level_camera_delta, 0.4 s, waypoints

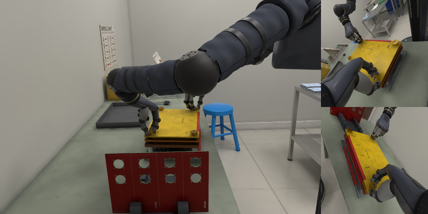R 138 338 1097, 0 100 0, -86 0 -51, 17, tips 14 30 124, 23 61 124, 6 63 125, -10 43 56, -22 41 51. L -55 338 844, 0 100 0, -65 0 -76, 16, tips 17 -31 124, 24 -61 125, 6 -63 125, -10 -43 56, -22 -41 51. Base. Camera 448, -1 29 96, 100 5 0

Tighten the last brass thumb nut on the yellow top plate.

R497500501501598500485t501505499i500499500m500498499r500500500l500500500 L499500502500597499486t499497499i499501499m500501500r500500500l500500500 B500500500
